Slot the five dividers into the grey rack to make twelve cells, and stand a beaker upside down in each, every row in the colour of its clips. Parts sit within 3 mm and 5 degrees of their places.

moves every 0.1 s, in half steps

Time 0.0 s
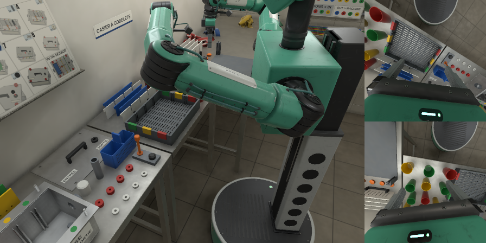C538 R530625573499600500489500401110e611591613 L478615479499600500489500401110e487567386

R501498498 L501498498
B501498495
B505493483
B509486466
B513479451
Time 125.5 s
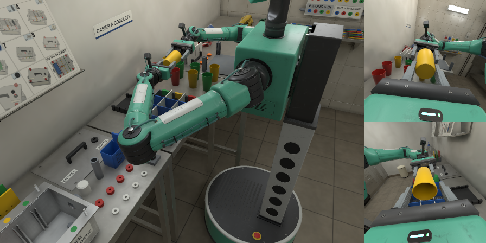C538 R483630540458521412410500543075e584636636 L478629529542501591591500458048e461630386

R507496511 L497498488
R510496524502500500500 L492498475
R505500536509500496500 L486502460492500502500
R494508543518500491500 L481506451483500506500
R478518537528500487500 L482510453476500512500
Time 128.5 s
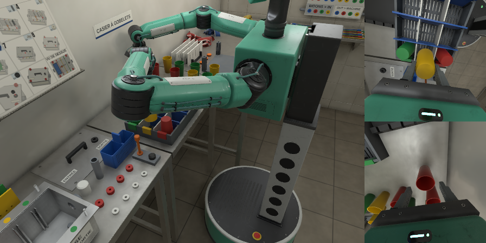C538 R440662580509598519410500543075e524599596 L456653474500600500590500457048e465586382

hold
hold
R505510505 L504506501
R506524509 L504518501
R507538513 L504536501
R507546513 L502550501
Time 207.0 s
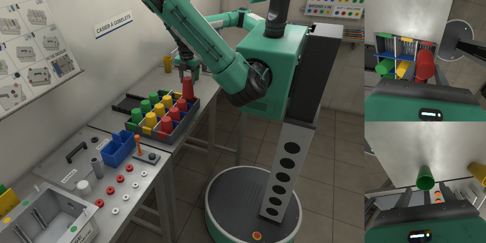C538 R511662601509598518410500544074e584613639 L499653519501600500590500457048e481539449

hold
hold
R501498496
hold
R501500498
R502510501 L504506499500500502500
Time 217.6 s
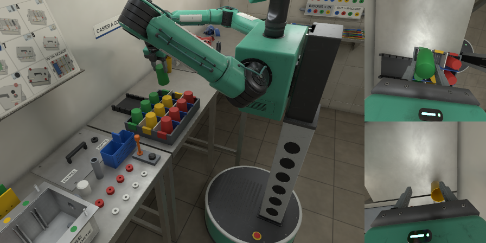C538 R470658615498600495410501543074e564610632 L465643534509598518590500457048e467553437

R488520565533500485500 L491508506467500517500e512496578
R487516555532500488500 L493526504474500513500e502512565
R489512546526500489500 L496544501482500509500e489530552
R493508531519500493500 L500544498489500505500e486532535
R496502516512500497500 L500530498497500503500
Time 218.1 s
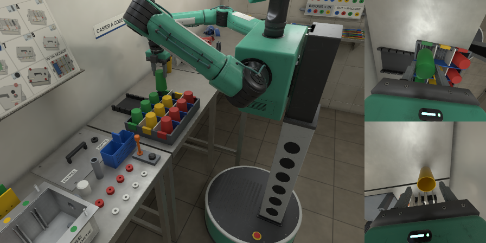C538 R467662627508598516410500543074e555607627 L464651536500600500590500457048e467556451

R501500506 L501516498
hold
R501498498
hold
hold
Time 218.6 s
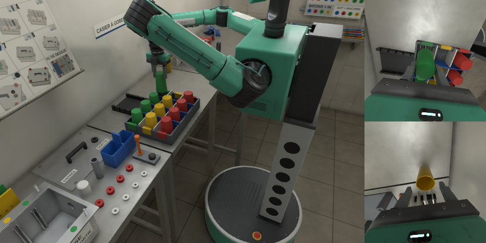C538 R467662628508598519410500543074e555607627 L464653536500600500590500457048e467557452

hold
R501496496 L501496496
hold
R499496496 L499498496
R499498496
hold
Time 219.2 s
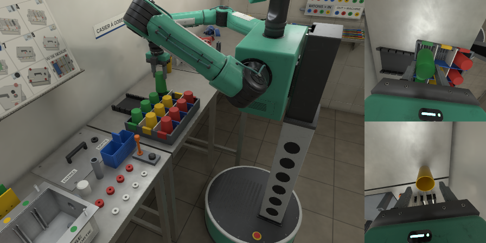C538 R466662628508598519410500543074e555607626 L463653536500600500590500457048e467557452

hold
R504508501 L503506497
R506522507 L503518495
R507538511 L501536496
R507546511 L501550498e473548507
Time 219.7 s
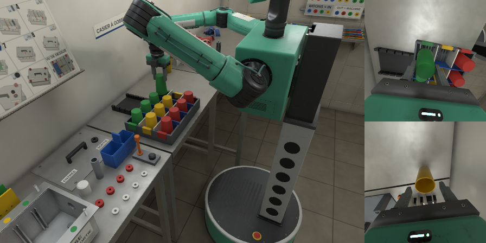C538 R467667629508598519410499543074e555609627 L464657535500600500590500457048e466559453

R506542509502500500500 L501558498e469556508
R505528505 L499558496e479544514
R504514501 L501548496e487532516
L503536497e486536508
L504524499e484536502
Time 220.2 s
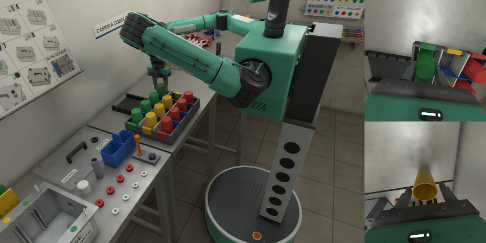C538 R468674631509598519410499543074e556612627 L463670535500600500590500457048e460569455

L501516498e485530500
Le491518498
hold
hold
R501498498500500500477 L501500498500500500516
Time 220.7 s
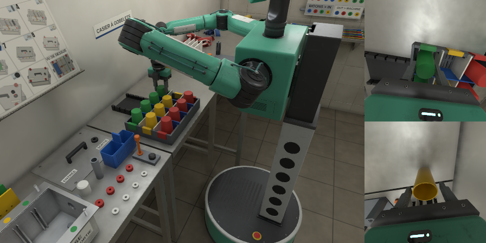C538 R468674631509598519410499543074e556612627 L463673535500600500590501457048e459573454

hold
hold
R501496498
hold
hold
R501494498500500500490 L500496498
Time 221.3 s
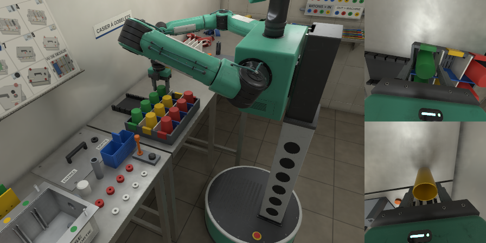C538 R468674631509598519410500543057e556612627 L464673535500600500590500457064e459573454

R501484498 L500486498
R501468498 L501472498
R501442498 L503446495502500500500
R501416498 L505430495505500497500
R500396494498500500500 L506438492516500492500
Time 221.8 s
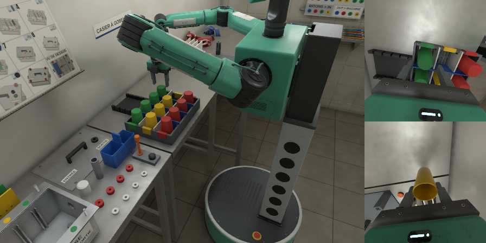C538 R468662631509598519410499543057e556607627 L464663535500600502590500457064e460568450

R502394485496500501500 L507460488528500487500
R505412464487500505500 L506472484535500485500
R509438440476500510500 L508476483535500483500
R512466427469500514500 L511474487535500483500e487534417
R515484422465500517500e529512517 L512474489535500483500
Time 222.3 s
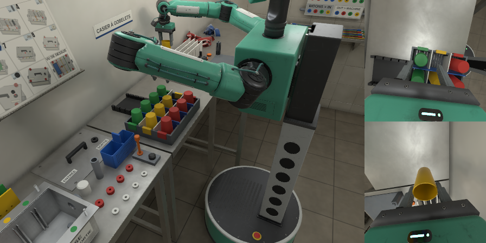C538 R469643620501600503410500543057e560601629 L466655532514594531590501457064e456574427

R514492420463500518500e529518517 L511474487533500483500
R514490416463500516500e531528517 L509474485533500483500
R514492416463500516500 L509472485535500483500
R514490418463500516500 L509472485535500483500
R514490418463500518500 L511474485535500483500
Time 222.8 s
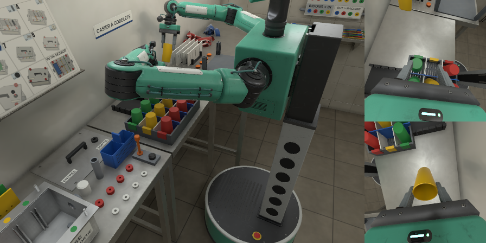C538 R473640596485594468410500543057e569608634 L468647528529575560590500457064e455586405

R514490418463500518500 L509472485535500483500
R514490420463500516500 L510470483533500483500
R514488420465500515500 L508470483533500483500
R514486420465500515500 L508470483535500485500
R516486419463500518500 L508470483535500483500
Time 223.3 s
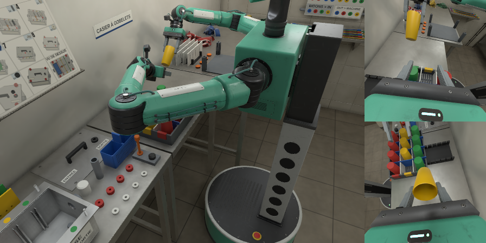C538 R476638577473578443410500543057e576618636 L470641524537550578590500457064e458604389

R515484422463500518500 L508468483535500483500
R515484424463500518500e519538501 L508468483535500483500
R515484424465500515500 L508468482535500483500
R517484423465500515500 L508468482533500483500
R517482423463500518500 L508470482531500486500
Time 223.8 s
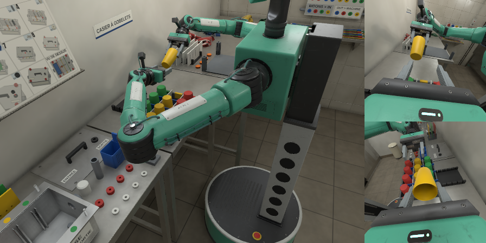C538 R480633554462547420410500543057e582628637 L471632519543515589590500457064e464621379

R516484428463500518500 L506474484528500487500
R515484436469500514500 L505480488520500491500e511530493
R513486447474500511500 L502488493513500495500
R511490462482500509500 L503494497
R509494477489500507500
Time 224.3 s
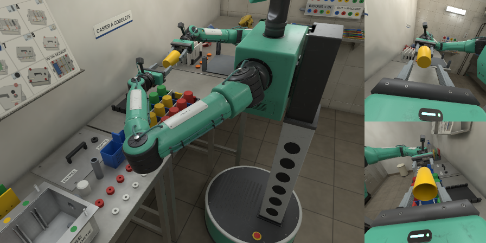C538 R483630540458522412410500543057e583641634 L472629516543500590590500457064e467628376

R505496488495500503500
hold
hold
L502498500
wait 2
R502498501 L504498501
hold
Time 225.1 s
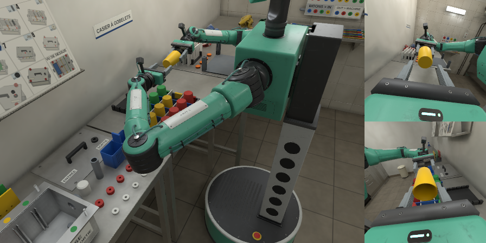C538 R483630540458521412410500543057e584642634 L472629517543500590590500457064e467628376

R504498501 L504498501
hold
hold
hold
L507500511
L514502523500498500500
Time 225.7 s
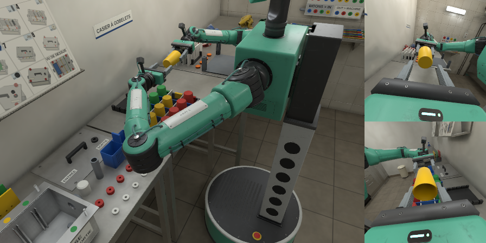C538 R483630540458521412410500543057e584642634 L472629518543500590590500457064e466628377

L523502540
L527500547
L523500542
L516500531
L510498514
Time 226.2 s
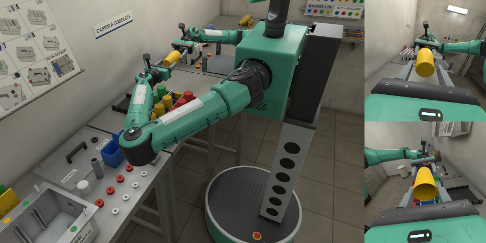C538 R483630540458521412410500543057e584642634 L477629528542500591591500458064e462630385

L505498503
hold
L502498500500498500475
hold
hold
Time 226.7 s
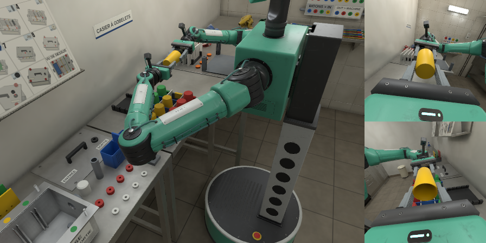C538 R483630540458521412410500543057e584642634 L478629529542500591591500458049e461630386

hold
R502498500500500500517
hold
L502500500500502500490
hold
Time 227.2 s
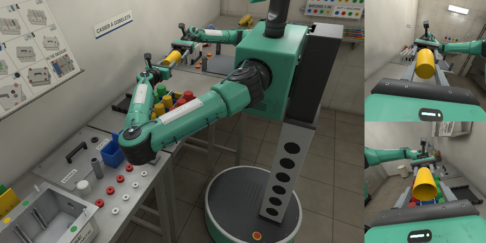C538 R483630540458521412410500543074e584642634 L478629529542500591591500458047e461630386

R502498501 L501498498
R507496511 L497496488
R514494521502500500500 L492498477499498502500
R522496538507500496500 L490502470491500504500
R527500549514500492500 L493506471484500508500
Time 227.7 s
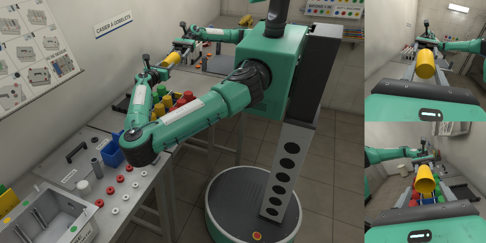C538 R485630543458522412410500543074e588640635 L476630526542502591591500458047e463628382

R529508548524500490500 L500510485474500513500e493428496
R527514543531500486500 L506514500469502514500
R525516541535500483500 L508514508465502517500
R523516542535500483500 L508516508465500517500
R525516539535500485500 L510514506465500517500
